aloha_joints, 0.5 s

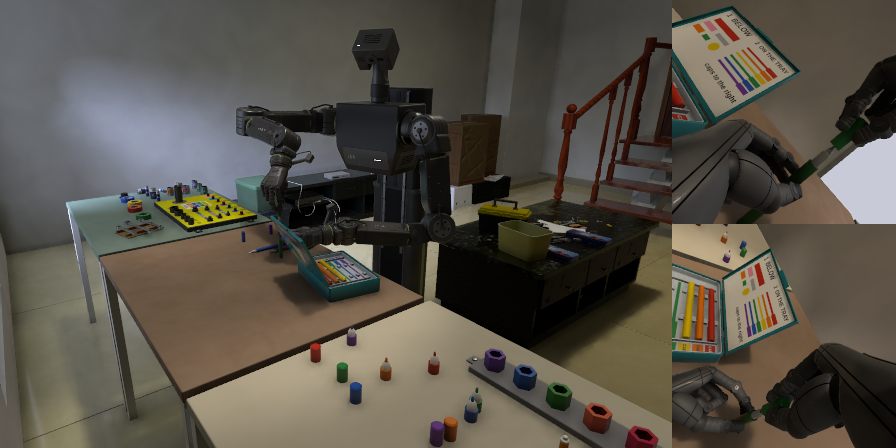R joints 94 28 -97 107 60 -65 63, 519 -2 159, -3 -3 -100, 91 42 -4, 4, tips 13 28 105, 21 43 106, 6 46 105, -9 35 48, -18 35 44. L joints 4 18 -39 105 -59 -22 165, 516 3 78, 53 -85 0, -85 -53 0, 7, tips 13 -29 105, 21 -48 106, 6 -48 105, -9 -36 47, -18 -35 42. Torso joints 658. Base. Camera 1335 954 517, -71 -64 -31, -67 74 0
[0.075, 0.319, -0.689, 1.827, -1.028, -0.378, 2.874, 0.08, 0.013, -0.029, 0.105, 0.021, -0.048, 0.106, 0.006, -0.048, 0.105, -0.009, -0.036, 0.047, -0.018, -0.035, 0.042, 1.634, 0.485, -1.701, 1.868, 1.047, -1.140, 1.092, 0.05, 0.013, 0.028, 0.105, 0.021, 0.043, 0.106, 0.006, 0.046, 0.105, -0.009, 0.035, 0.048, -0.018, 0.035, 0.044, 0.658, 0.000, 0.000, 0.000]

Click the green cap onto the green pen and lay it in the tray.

[0.074, 0.318, -0.688, 1.827, -1.028, -0.377, 2.873, 0.00, 0.015, -0.045, 0.099, 0.019, -0.040, 0.103, 0.005, -0.040, 0.102, -0.009, -0.036, 0.047, -0.018, -0.035, 0.042, 1.588, 0.480, -1.723, 1.859, 0.990, -1.116, 1.110, 0.00, 0.014, 0.036, 0.102, 0.020, 0.041, 0.105, 0.005, 0.043, 0.104, -0.009, 0.036, 0.048, -0.018, 0.035, 0.044, 0.658, 0.000, 0.000, 0.000]
